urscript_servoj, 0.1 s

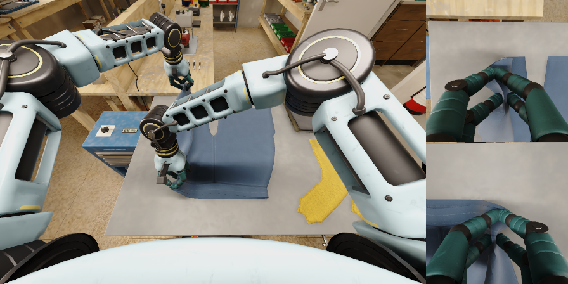R joints 111 -11 -114 89 -50 65 173, 290 127 205, -26 -1 -97, -1 100 -1, 0, tips 19 -3 132, 19 7 133, -19 4 131, -19 -13 130. L joints 106 17 -110 57 99 -70 130, 669 137 308, 34 0 -94, 0 -100 1, 0, tips 19 2 131, 19 -7 133, -19 2 128, -19 19 130. Torso joints 694. Base. Head 0 55. Camera 125 10 662, 57 -1 -82, 0 -100 1
servoj([1.9318, -0.2005, -1.9942, 1.5482, -0.8740, 1.1354, 3.0128]) # right
rq_move(255) # right
set_thumb([0.019, -0.003, 0.132]) # right
set_index([0.019, 0.007, 0.133]) # right
set_middle([-0.019, 0.004, 0.131]) # right
set_ring([-0.019, -0.013, 0.130]) # right
servoj([1.8572, 0.2918, -1.9257, 0.9962, 1.7232, -1.2247, 2.2639]) # left
rq_move(255) # left
set_thumb([0.019, 0.002, 0.131]) # left
set_index([0.019, -0.007, 0.133]) # left
set_middle([-0.019, 0.002, 0.128]) # left
set_ring([-0.019, 0.019, 0.130]) # left
set_torso([0.694])
set_base([0.000, 0.000, 0.0000])
set_head([-0.0011, 0.9585])

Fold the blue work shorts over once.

servoj([1.9347, -0.1876, -1.9953, 1.5628, -0.8761, 1.1296, 3.0121]) # right
set_thumb([0.019, 0.014, 0.123]) # right
set_index([0.019, -0.020, 0.118]) # right
set_middle([-0.019, -0.015, 0.120]) # right
set_ring([-0.019, 0.006, 0.122]) # right
servoj([1.8564, 0.2790, -1.9257, 0.9864, 1.7232, -1.2288, 2.2663]) # left
set_thumb([0.019, -0.027, 0.110]) # left
set_index([0.019, 0.037, 0.096]) # left
set_middle([-0.019, 0.033, 0.101]) # left
set_ring([-0.019, -0.018, 0.107]) # left
set_base([0.005, -0.035, -0.0009])
